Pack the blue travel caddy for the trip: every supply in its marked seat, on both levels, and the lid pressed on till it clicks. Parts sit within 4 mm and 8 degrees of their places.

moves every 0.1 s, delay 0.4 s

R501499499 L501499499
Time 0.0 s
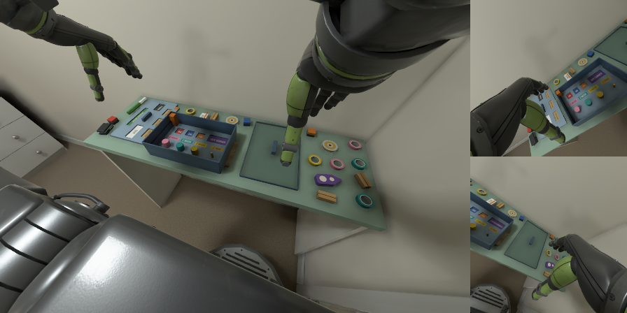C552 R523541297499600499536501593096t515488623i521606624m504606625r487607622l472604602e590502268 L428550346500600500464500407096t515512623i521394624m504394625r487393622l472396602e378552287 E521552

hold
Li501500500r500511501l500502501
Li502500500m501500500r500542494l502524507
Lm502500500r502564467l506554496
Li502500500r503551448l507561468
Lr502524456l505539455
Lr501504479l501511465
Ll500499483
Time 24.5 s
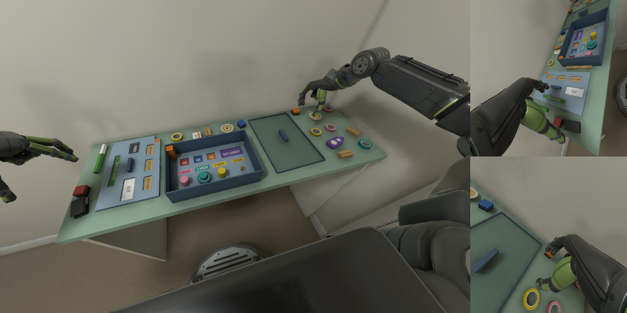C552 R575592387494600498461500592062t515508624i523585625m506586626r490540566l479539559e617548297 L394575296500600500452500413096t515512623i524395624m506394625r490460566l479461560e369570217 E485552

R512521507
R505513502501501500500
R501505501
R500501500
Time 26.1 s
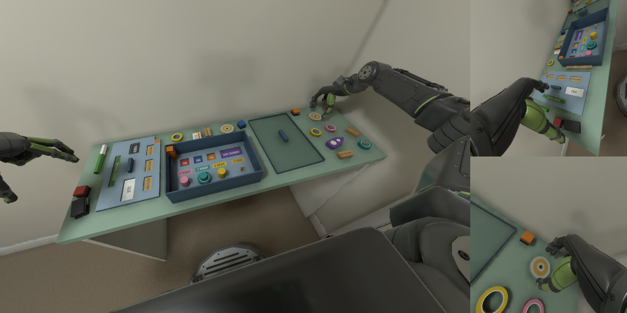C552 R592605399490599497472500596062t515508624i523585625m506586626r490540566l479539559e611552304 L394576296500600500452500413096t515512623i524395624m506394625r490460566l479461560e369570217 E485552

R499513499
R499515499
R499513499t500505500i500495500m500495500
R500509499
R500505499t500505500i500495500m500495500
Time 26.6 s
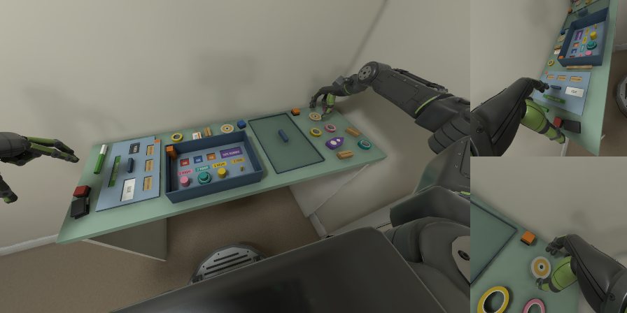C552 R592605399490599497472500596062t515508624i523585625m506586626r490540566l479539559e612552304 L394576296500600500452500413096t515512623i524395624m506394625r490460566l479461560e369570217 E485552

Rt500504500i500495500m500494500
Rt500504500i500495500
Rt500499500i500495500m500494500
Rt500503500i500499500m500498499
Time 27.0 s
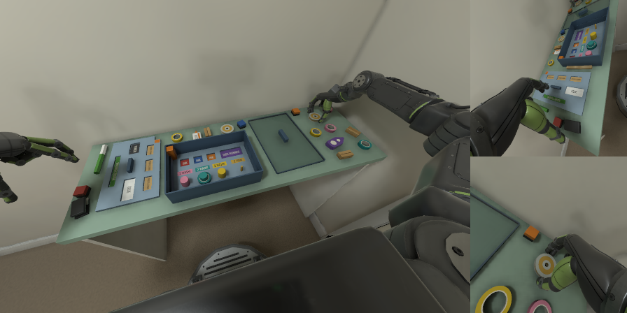C552 R592612399490599497472500596055t515511624i523582625m506582626r490540566l479539559e611554304 L394576296500600500452500413096t515512623i524395624m506394625r490460566l479461560e369570217 E485552

R500498499t500509499i500498500m500497499r500500498l500500499
R500489499t501516498i500496499m500495498r500500497l501500497
R500477499t501516498i499494499m500494498
R497461497t501516498i499492499m500491498r500500497
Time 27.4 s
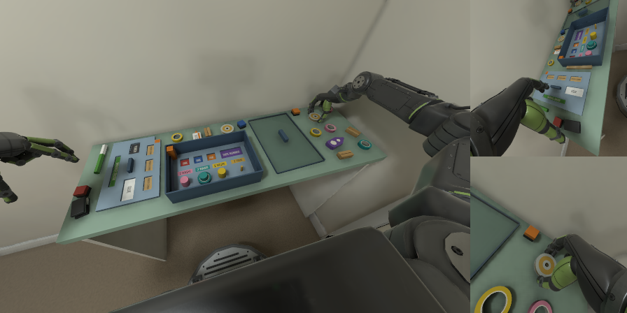C552 R592612399490599498472500596050t515512625i524577626m506579626r490540566l479539559e611555304 L394576296500600500452500413096t515512623i524395624m506394625r490460566l479461560e369570217 E485552

R492453493500498500500r500500497l501500498
R480459482500495500500l500500498
R468471471500492500500r500500497l500500498e512491483
R461483465500490500500l500500498e512493483
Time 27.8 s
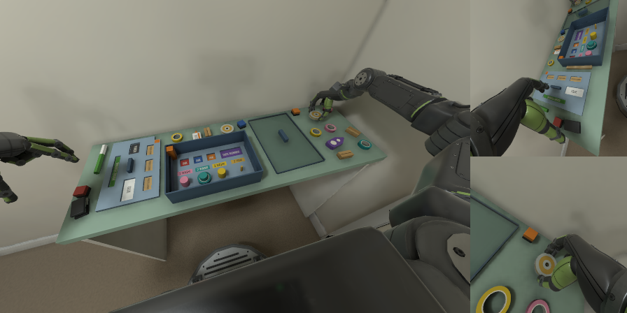C552 R592608399490599497472500596048t516515624i524577625m506579625r490540564l479539557e612553303 L394576296500600500452500413096t515512623i524395624m506394625r490460566l479461560e369570217 E485552

R458491463499489500500r500501497l500501498
R457496462499488500500
R457498463500489501500
R457500463499489501500r500501498l500501498
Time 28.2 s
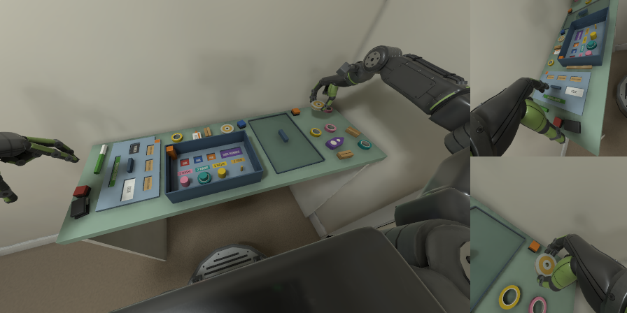C552 R584592392490599497466500594048t516514624i524577625m506578625r490540561l479539555e615549299 L394576296500600500452500413096t515512623i524395624m506394625r490460566l479461560e369570217 E485552

R456500462499488501500
R457499463499488500500
R457499463500489500500r499501499l500501500
R457499463500489501500
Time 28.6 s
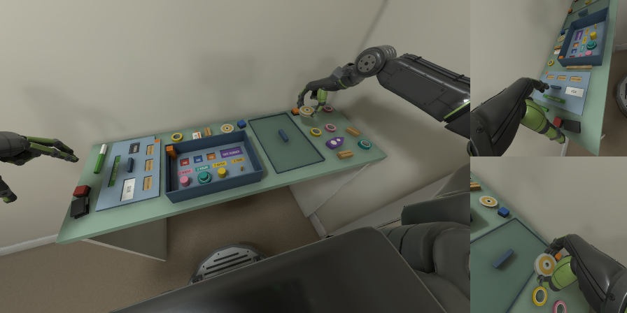C552 R566589377491600496451500587048t516514624i524577625m506578625r490541558l479540553e619548293 L394575296500600500452500413096t515512623i524395624m506394625r490460566l479461560e369570217 E485552

R457500462499489501500e495496507
R458500463499489500500e493494511
R457499463500489500500
R457499464500489501500
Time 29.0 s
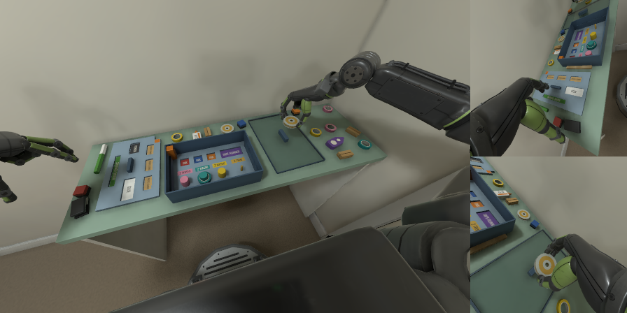C552 R548589361493600494437500578048t516514624i524577625m506578625r490542556l478541551e620549293 L394575296500600500452500413096t515512623i524395624m506394625r490460566l479461560e369570217 E485552

R457499463499488501500
R458500463499489500500
R460502465500490500500e479493524
R471512474500492501500e482498518
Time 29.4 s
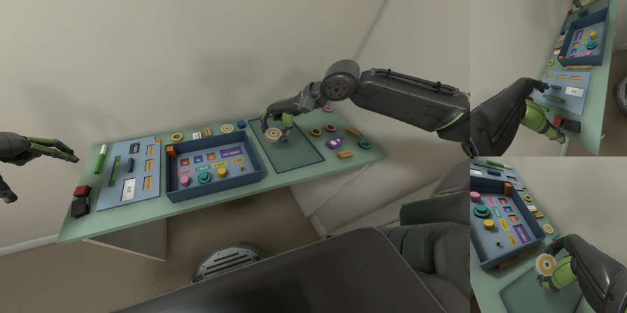C552 R529589345494600493426500567048t516514624i524577625m506578625r490542556l478542551e617547297 L394576296500600500452500413096t515512623i524395624m506394625r490460566l479461560e369570217 E485552

R483522484500495501500e490505511
R493526492
R498522497500499501500
R501515499
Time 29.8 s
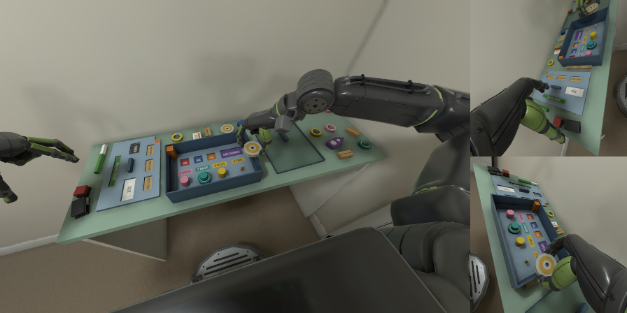C552 R513590331495599491417501555048t516514624i524577625m506578625r490542556l478542551e609545307 L394576296500600500452500413096t515512623i524395624m506394625r490460566l479461560e369570217 E485552

R501506500500500500500
R501502500
hold
hold
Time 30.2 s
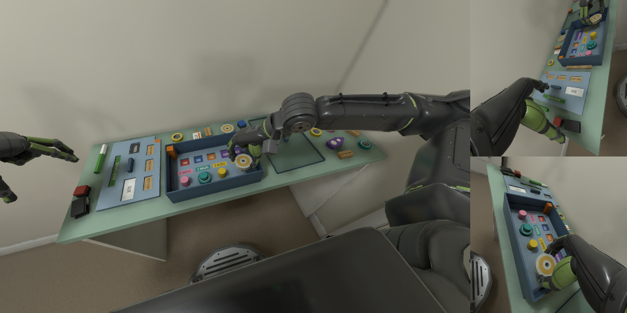C552 R506600325495599491413500550048t516514624i524577625m506578625r490542556l478542551e606548310 L394575296500600500452500413096t515512623i524395624m506394625r490460566l479461560e369570217 E485552

hold
hold
hold
hold
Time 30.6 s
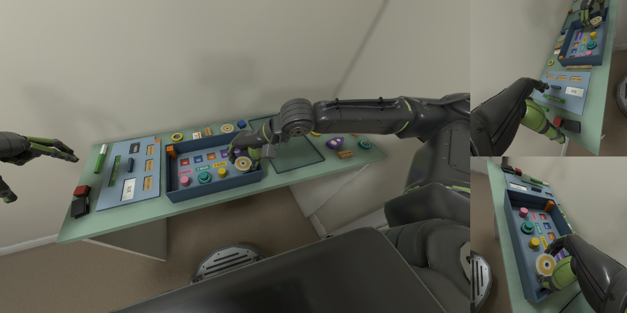C552 R506602325495599491413500550048t516514624i524577625m506578625r490542556l478542551e606549310 L394575296500600500452500413096t515512623i524395624m506394625r490460566l479461560e369570217 E485552

hold
hold
R502500500
hold
R501500500
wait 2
R499501500
R497502501
R498504500
R499504500
R500503499
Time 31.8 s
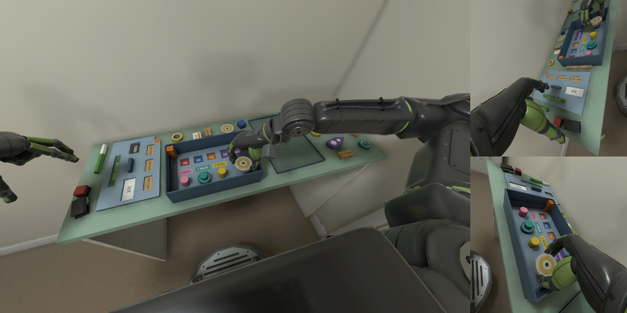C552 R507602325495599491413500550048t516514624i524577625m506578625r490542556l478542551e606549310 L394575296500600500452500413096t515512623i524395624m506394625r490460566l479461560e369570217 E485552

R501502500
R501502500
R501502500t500516498m500493499r500501500
hold
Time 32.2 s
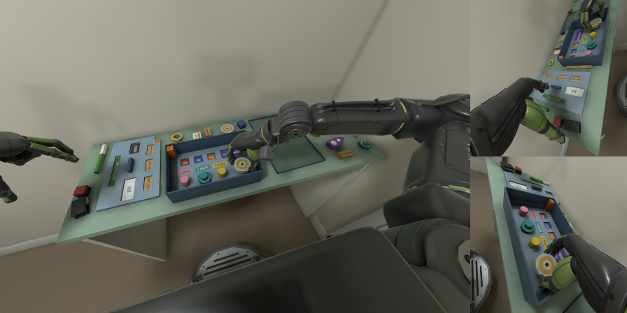C552 R506604325495599491413500550048t516514624i524577625m506578625r490542556l478542551e605550311 L394575296500600500452500413096t515512623i524395624m506394625r490460566l479461560e369570217 E485552

hold
hold
hold
hold
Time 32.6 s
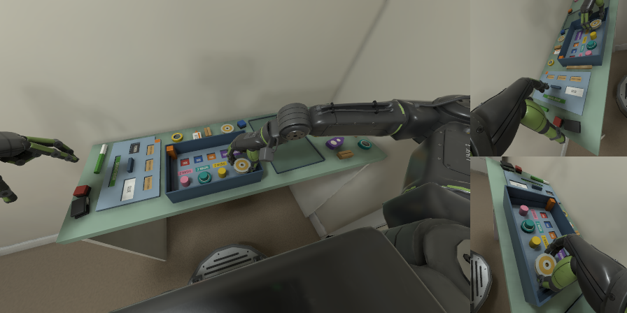C552 R506605326495599491413500550048t516514624i524577625m506578625r490542556l478542551e605550311 L394575296500600500452500413096t515512623i524395624m506394625r490460566l479461560e369570217 E485552

R501504500
R501508500
R500510500
R500509500t500512499i500494499m500494499
R501506500t500504500i500498500m500498500
Rt500499500i500501500m500501500
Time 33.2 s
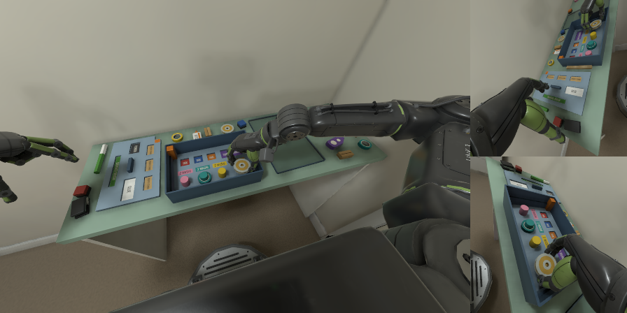C552 R506606326495599491413500550048t515515624i524577625m506578626r490543556l478542551e605551311 L394575296500600500452500413096t515512623i524395624m506394625r490460566l479461560e369570217 E485552

Rt500497500i500504500m500504500
R501498499t500496500i500505500m500506500
R500488499t500495500i500507500m500507500r500498503l501498503
R501475500t500502500i500499500m500500499r500497510l501497508
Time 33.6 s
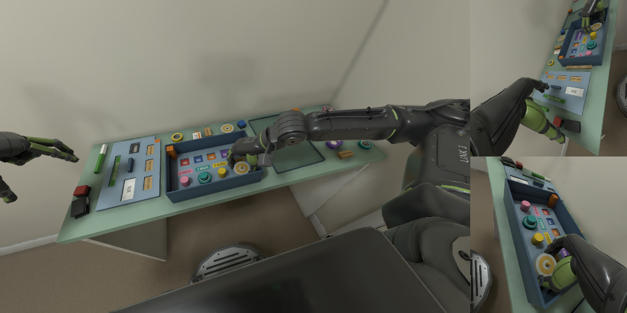C552 R506609326495599491413500550049t515514625i524577625m506578625r490543556l478542551e605552311 L394575296500600500452500413096t515512623i524395624m506394625r490460566l479461560e369570217 E485552

R505462502500501500500t500508500i499495500m500495500r500498508
R511456506500503500500t500505500i500496500m500496500r500500506l500499505e508481491
R526468514500508500500t500504500r500500502e519486480
R541484523500513500500t499499500m500499500
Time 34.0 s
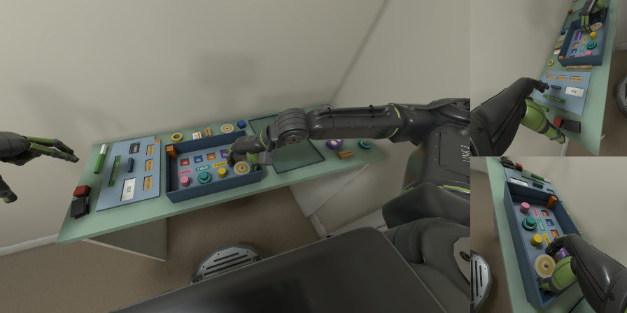C552 R505606325495599491413500550060t515509625i524583626m506585625r490542558l478541553e605552311 L394575296500600500452500413096t515512623i524395624m506394625r490460566l479461560e369570217 E485552

R550495527500515500500
R552498528500515500500
R551500527499515500500
R549500527500515499500
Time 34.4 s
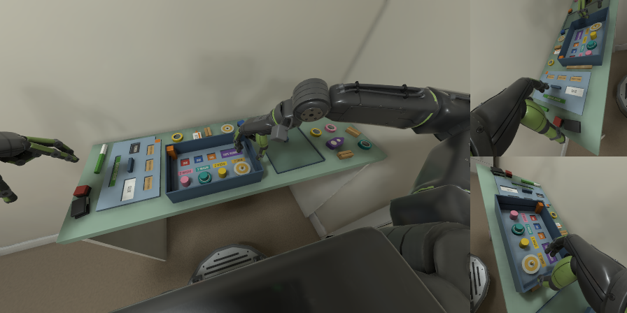C552 R511592329494599492416500555050t516515625i524579626m506580625r490540566l478539559e609545307 L394576296500600500452500413096t515512623i524395624m506394625r490460566l479461560e370570217 E485552

R550500528500516499500
R550499528500515500500
R549499527500515500500
R549500528500515499500
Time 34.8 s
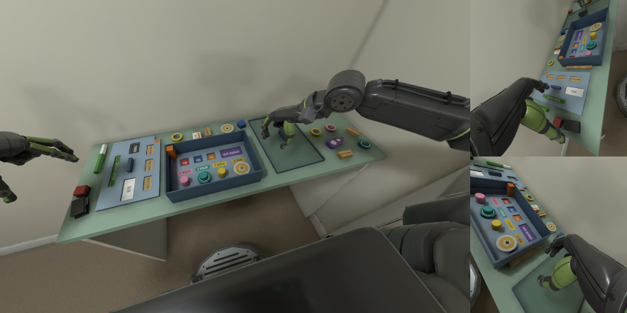C552 R534591342492599493432500574050t515514625i524579626m506579625r490540566l478539559e620548292 L394575296500600500452500413096t515512623i524395624m506394625r490460566l479461560e369570217 E485552

R550500528501515499500
R550499527501515499500
R550499527500516500500
R549500528500516500500
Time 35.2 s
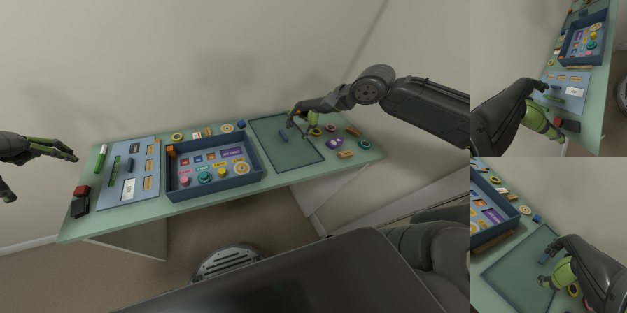C552 R556591354490599494451500587050t515514625i524579626m506579625r490540566l478539559e625550283 L394575296500600500452500413096t515512623i524395624m506394625r490460566l479461560e369570217 E485552

R549503528500515499500
R548506527501514499500
R544513525501514499500
R538519521500512500500
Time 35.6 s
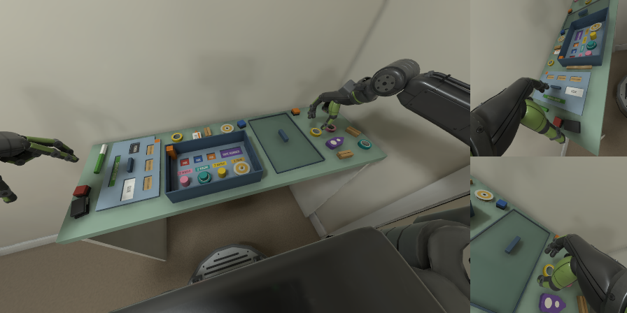C552 R577591366489599497472500596050t515514625i524579626m506579625r490540566l478539559e626551279 L394575296500600500452500413096t515512623i524395624m506394625r490460566l479461560e369570217 E485552

R525522514500508500500
R513521507501504499500
R505515503501502499500
R501507501
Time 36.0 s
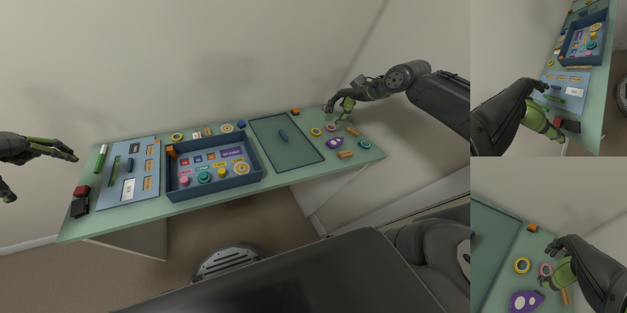C552 R597596377489599499493500600050t515514625i524579626m506579625r490540566l478539559e625551281 L394575296500600500452500413096t515512623i524395624m506394625r490460566l479461560e369570217 E485552

hold
hold
hold
hold
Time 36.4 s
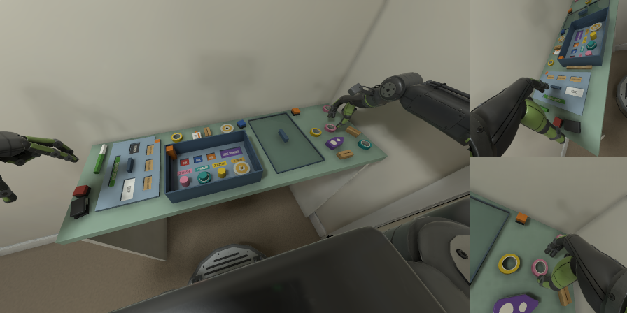C552 R603603380489599500499500600050t515514625i524579626m506579625r490540566l478539559e625552283 L394575296500600500452500413096t515512623i524395624m506394625r490460566l479461560e369570217 E485552

hold
hold
hold
R499499499
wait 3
R500507500
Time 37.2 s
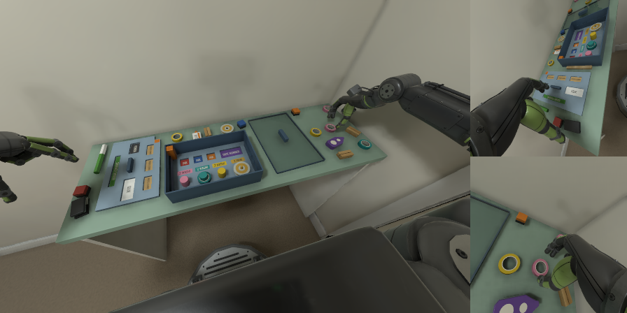C552 R603604380490599500499500600050t515514625i524579626m506579625r490540566l478539559e625552283 L394575296500600500452500413096t515512623i524395624m506394625r490460566l479461560e369570217 E485552

R501515500
R500518500
R500517500t500505500i500495500m500495500
R500511500
R499505499t500505500i500494500m500495500
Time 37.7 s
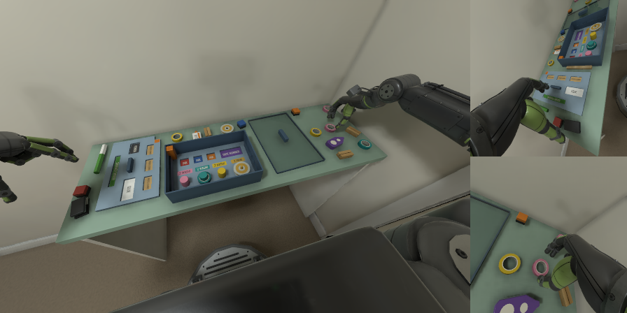C552 R603605380490599500499500600050t515514625i524579626m506579625r490540566l478539559e625552283 L394575296500600500452500413096t515512623i524395624m506394625r490460566l479461560e369570217 E485552

Rt500505500i500494500m500495500
Rt500505500i500494500
R500501499t500500499i500499500m500495500
Rt501505499i499497499m500498500
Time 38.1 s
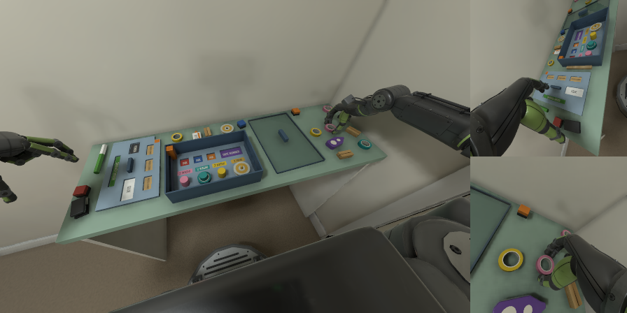C552 R603612381490599500499500600043t515517625i524576626m506576625r490540566l478539559e624553283 L394575296500600500452500413096t515512623i524395624m506394625r490460566l479461560e369570217 E485552

R500500499t501512498i499495499m500496499r500500497l501501498
R500491499t501517497i499492498m500495498
R500479499m500494498r500500497l501500497
R498464499i499491498m500493498r500500497l500500498
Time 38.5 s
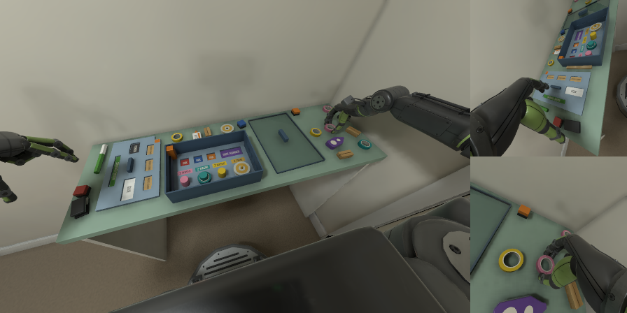C552 R603612381490599501499499600039t515519625i524572626m506573625r490540566l478539559e624553283 L394575296500600500452500413096t515512623i524395624m506394625r490460566l479461560e369570217 E485552

R493456496500499500500l500500498
R480458490500497500500r500500497l500500498
R465469484500495500500
R456481480500493500500r500501497l501501498
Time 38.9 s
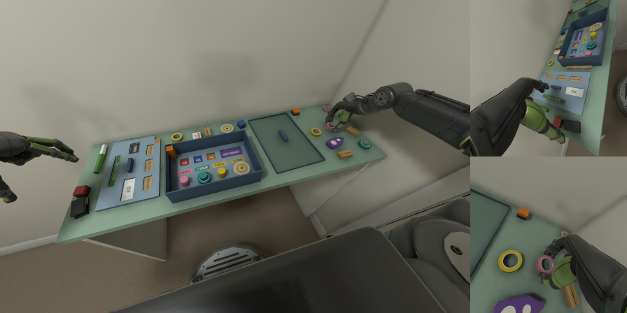C552 R603608380490599500499500600037t515521624i524572625m506573625r490540563l479540557e625552283 L394575296500600500452500413096t515512623i524395624m506394625r490460566l479461560e369570217 E485552

R452489478499492500500
R451495477499492500500t502515497r500501498l500501498
R450498476500492500500
R450499477500492501500r500501498l500501498
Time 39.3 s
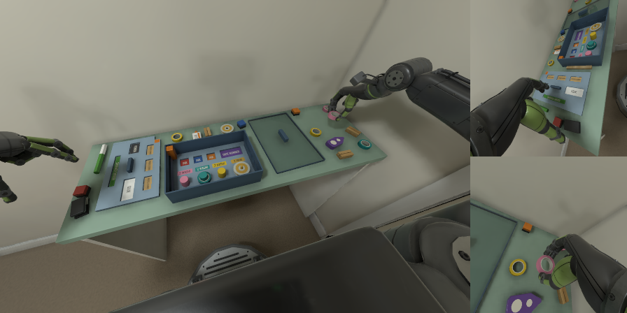C552 R595592377490599500495499600036t515520624i524571625m506573625r490540560l479540555e625551281 L394575296500600500452500413096t515512623i524395624m506394625r490460566l479461560e369570217 E485552

R451499477499492501500
R451500477499492500500
R452499477500493500500t501515497r499501499
R451499477500492500500e491496519 Le500500500
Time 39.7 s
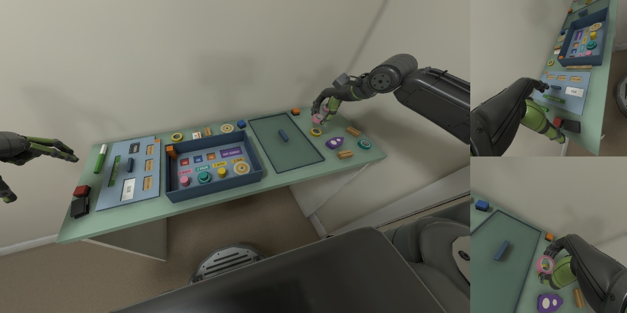C552 R574589367490600499483500599036t515520624i524571625m506573625r490541558l479541552e625551281 L394575296500600500452500413096t515512623i524395624m506394625r490460566l479461560e369570217 E485552

R451499477500492501500
R451499477500492501500
R452500477500492500500
R452500477500493500500
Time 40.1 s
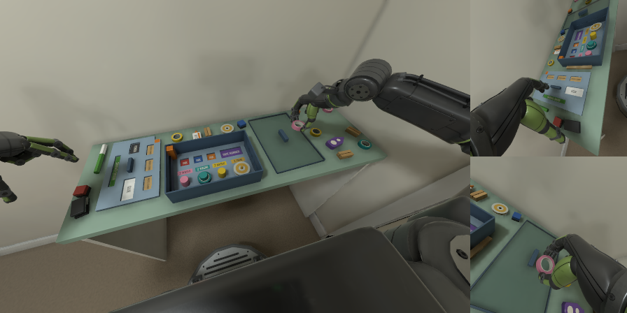C552 R553589357491600497472500596036t515520624i524571625m506573625r490542556l479542551e623551287 L394575296500600500452500413096t515512623i524395624m506394625r490460566l479461560e369570217 E485552

R451499477499492501500e474494532
R451499477499492501500
R452499477500492500500
R452499476500492500500
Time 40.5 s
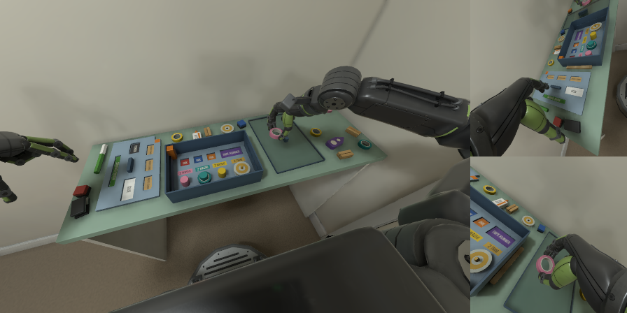C552 R532589347491600496461500592036t515520624i524571625m506573625r490542556l478542551e617550297 L394575296500600500452500413096t515512623i524395624m506394625r490460566l479461560e369570217 E485552

R452499477500492501500
R451499477500492501500e454496529
R452500477500493500500e450493526
R452500477500493500500
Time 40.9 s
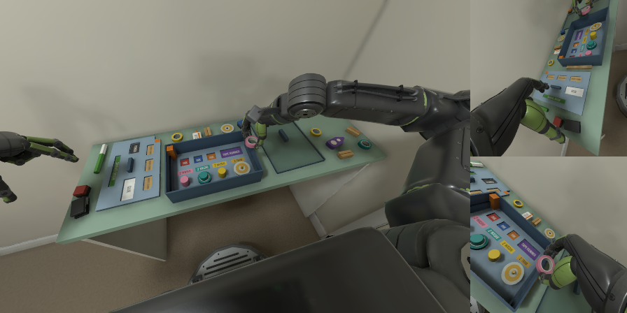C552 R511589337491599495451500587036t515520624i524571625m506573625r490542556l478542551e604548312 L394575296500600500452500413096t515512623i524395624m506394625r490460566l479461560e369570217 E485552

R452502476500492501500
R454505477500492501500
R457509478500493501500
R464514482500494501500e457505505
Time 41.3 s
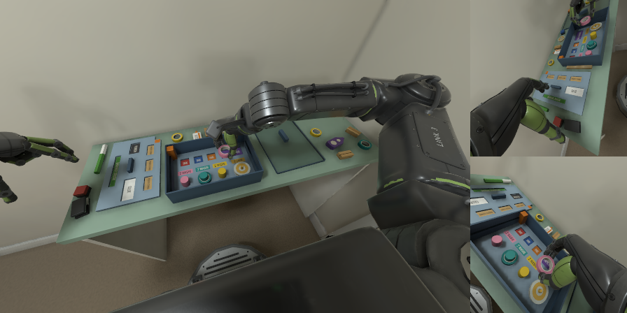C552 R490590327492599494441500581036t515520624i524571625m506573625r490542556l478542551e584546324 L394575296500600500452500413096t515512623i524395624m506394625r490460566l479461560e369570217 E485552

R472518485500495501500
R483518491
R493518495
R498512498500499500500
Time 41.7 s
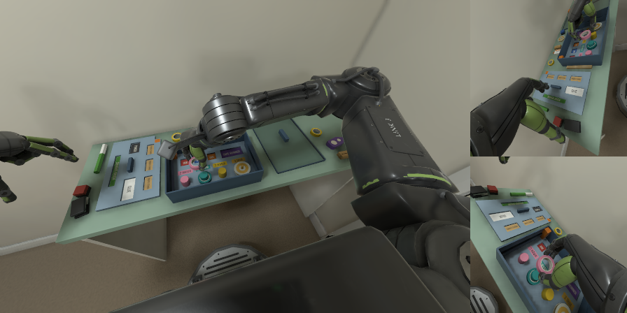C552 R472591319493599493433501574036t515520624i524571625m506573625r490542556l478542551e562547330 L394575296500600500452500413096t515512623i524395624m506394625r490460566l479461560e369570217 E485552

R499505499
R500501499
hold
hold
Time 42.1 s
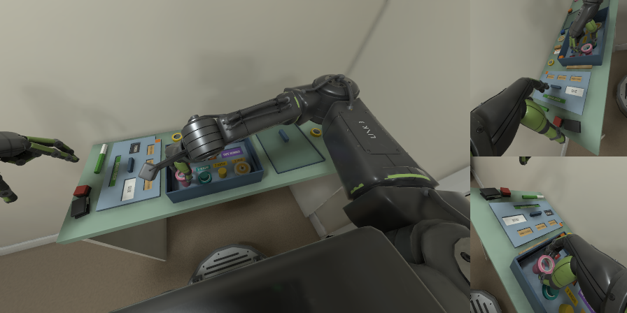C552 R461599314493599492429500571036t515520624i524571625m506573625r490542556l478542551e553551331 L394576296500600500452500413096t515512623i524395624m506394625r490460566l479461560e370570217 E485552

hold
hold
R501499499
hold
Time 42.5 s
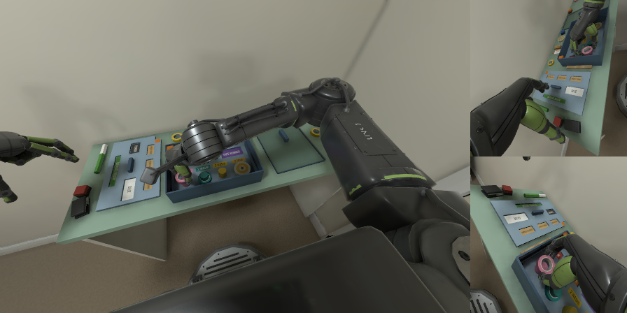C552 R461602313493599492429501570036t515520624i524571625m506573625r490542556l478542551e552552331 L394575296500600500452500413096t515512623i524395624m506394625r490460566l479461560e370570217 E485552

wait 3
R502499499
R503499499
hold
hold
R501499500
hold
R501500499
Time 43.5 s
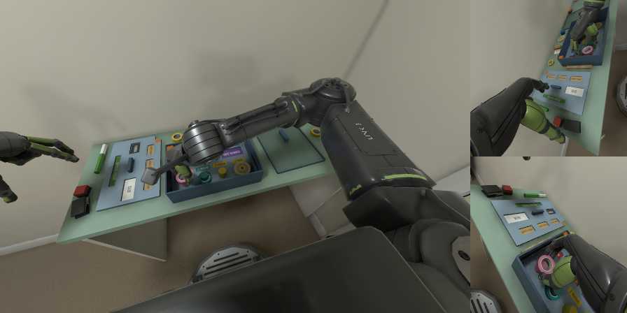C552 R461602313493599492429501570036t515520624i524571625m506573625r490542556l478542551e553552331 L394575296500600500452500413096t515512623i524395624m506394625r490460566l479461560e370570217 E485552

R502501498
R502503498
R501504499
R501503500
R501502500
R501502499
R501501499
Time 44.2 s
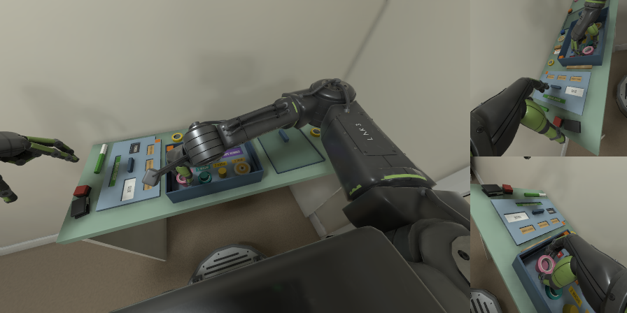C552 R461603313493599492429501570036t515520624i524571625m506573625r490542556l478542551e553553331 L394575296500600500452500413096t515512623i524395624m506394625r490460566l479461560e370570217 E485552

hold
hold
hold
hold
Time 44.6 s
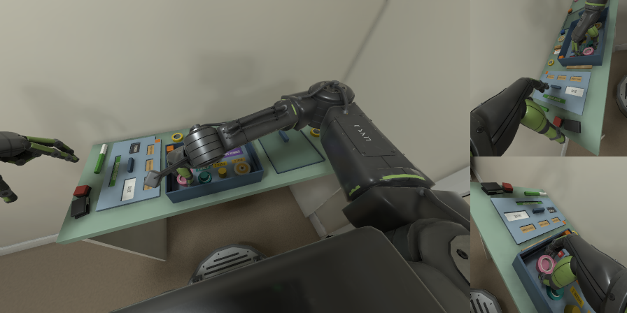C552 R461604313493599492429501570036t515520624i524571625m506573625r490542556l478542551e553554331 L394575296500600500452500413096t515512623i524395624m506394625r490460566l479461560e370570217 E485552

hold
R501504499
R501509499
R501510499
R502508500t500511498i499494499m500495499r500501500
R502505500t500504500i500498500m500498500
R501502500t500499500i500501500m500501500r500499500
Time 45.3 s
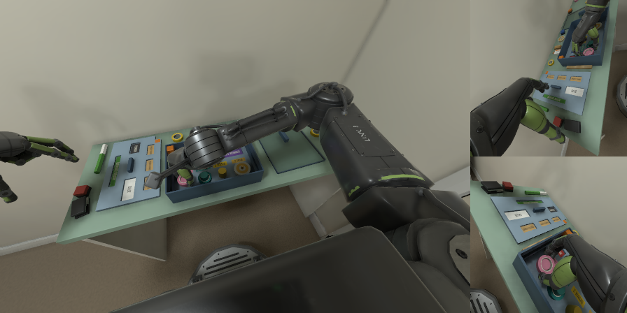C552 R461606313493599492429501570036t515520624i524571625m506573625r490542556l478542551e553554331 L394575296500600500452500413096t515512623i524395624m506394625r490460566l479461560e370570217 E485552

Rt500497500i500503500m500503500r500499500
R501497499t500495500i500505500m500505500
R501487499
R502476500501500500500i500504500m500502500r500499502l500499502e500484501
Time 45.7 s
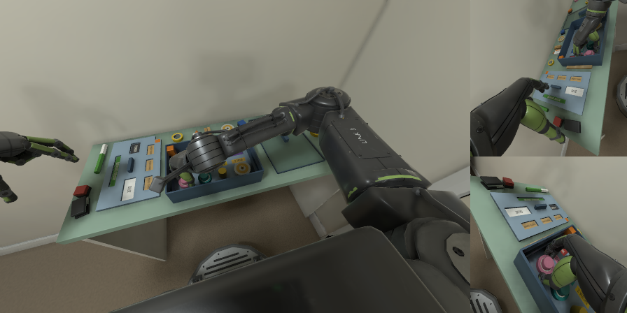C552 R461609313493599492429501570038t515520625i524572626m506573625r490543556l478542551e553557331 L394575296500600500452500413096t515512623i524395624m506394625r490460566l479461560e370570217 E485552

R507466503501502500500t500499500r500499503l500499503e506475500
R514462508501504500500m500501500r500499507l501497504
R527470517501507499500l501498505
R540482524501509498500l500500503
